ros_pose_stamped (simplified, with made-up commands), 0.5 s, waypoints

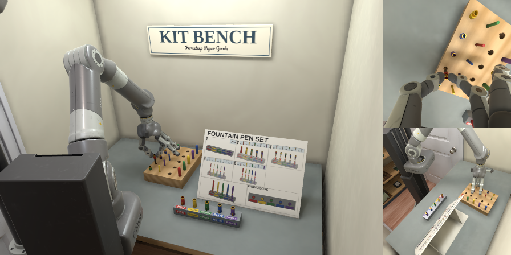R 622 -42 109, 1 -7 -100, 6 -100 7, 5, tips 0 -17 175, 30 111 168, 0 11 178, -30 114 166. Base. Camera -603 -365 875, 89 10 -45, 8 -100 -6
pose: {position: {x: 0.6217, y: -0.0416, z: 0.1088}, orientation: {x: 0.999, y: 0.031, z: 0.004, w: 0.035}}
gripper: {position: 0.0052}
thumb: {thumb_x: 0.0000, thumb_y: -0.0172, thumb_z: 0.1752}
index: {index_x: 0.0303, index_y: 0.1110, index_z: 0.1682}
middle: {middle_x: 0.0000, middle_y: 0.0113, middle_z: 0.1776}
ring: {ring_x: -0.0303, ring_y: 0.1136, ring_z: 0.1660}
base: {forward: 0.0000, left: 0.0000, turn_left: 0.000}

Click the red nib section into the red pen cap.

pose: {position: {x: 0.5458, y: -0.0861, z: 0.1711}, orientation: {x: 0.961, y: 0.276, z: 0.008, w: 0.033}}
gripper: {position: 0.0000}
thumb: {thumb_x: 0.0000, thumb_y: -0.0086, thumb_z: 0.1723}
index: {index_x: 0.0303, index_y: 0.1084, index_z: 0.1703}
middle: {middle_x: 0.0000, middle_y: -0.0012, middle_z: 0.1720}
ring: {ring_x: -0.0303, ring_y: 0.0991, ring_z: 0.1751}
